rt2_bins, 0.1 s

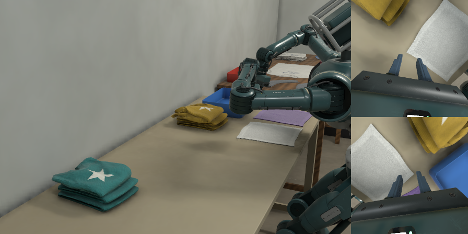R 433 -153 138, 20 9 -98, 90 -42 15, 37. L 419 48 135, 18 -19 -96, -90 -42 -9, 37. Base. Camera -105 1815 676, 41 -86 -30, -90 -43 0

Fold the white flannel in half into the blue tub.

0 117 125 125 126 132 140 170 118 127 125 131 131 119 168 128 128 128
